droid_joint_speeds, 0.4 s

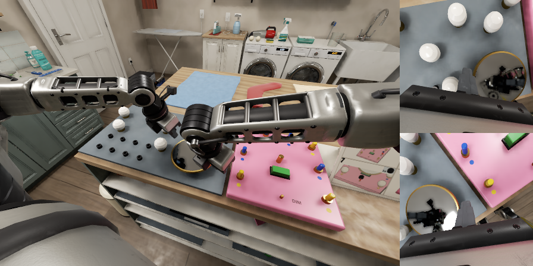R joints 98 -13 -106 90 -99 81 -60, 368 120 979, 33 -9 -94, -25 -97 0, 0. L joints 79 78 -89 122 72 -66 32, 417 306 979, 33 -9 -94, -26 -97 0, 0. Torso joints 472. Base. Head 28 43. Camera 113 39 1351, 65 34 -68, 47 -88 0

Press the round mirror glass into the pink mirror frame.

[-0.06, -0.02, -0.07, -0.03, -0.05, -0.05, 0.02, 1.00, -0.08, -0.02, -0.04, -0.03, -0.09, 0.09, 0.02, 1.00, 0.000, 0.000, 0.000, 0.000, 0.00, 0.00]
